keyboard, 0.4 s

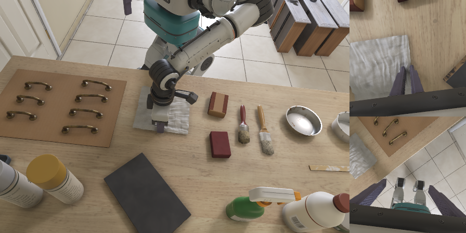R -169 416 751, 0 100 0, -65 0 76, 128. L 5 653 389, 0 100 0, -8 0 -100, 13. Camera 666, 7 83 55, 100 -8 0

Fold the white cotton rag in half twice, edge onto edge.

L> x1
